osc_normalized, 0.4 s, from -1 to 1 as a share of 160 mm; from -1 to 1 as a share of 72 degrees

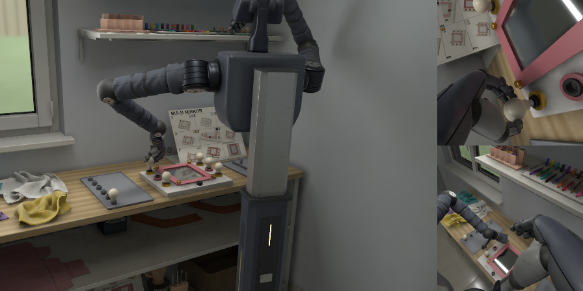R 288 -28 1459, -33 38 -87, 76 65 0, 96, tips 15 -12 123, 21 106 124, 4 106 125, -13 107 122, -28 104 102. L 497 312 854, 39 50 -77, -58 78 22, 31, tips 15 -23 124, 24 -69 125, 6 -68 125, -10 -43 56, -22 -42 51. Base. Camera -1414 618 1503, 91 -30 -28, -30 -95 5

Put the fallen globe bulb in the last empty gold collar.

[0.000, 0.000, 0.000, 0.000, 0.000, 0.000, -1.00, 0.000, 0.000, 0.000, 0.000, 0.000, 0.000, 0.000, 0.000, 0.000, 0.000, 0.000, 0.000, 0.000, 0.000, 0.000, 0.002, 0.001, -0.042, 0.000, 0.000, 0.000, 0.67, 0.000, 0.000, 0.000, 0.000, 0.000, 0.000, 0.000, 0.000, 0.000, 0.000, 0.000, 0.000, 0.000, 0.000, 0.000, 0.000, 0.000, 0.000]
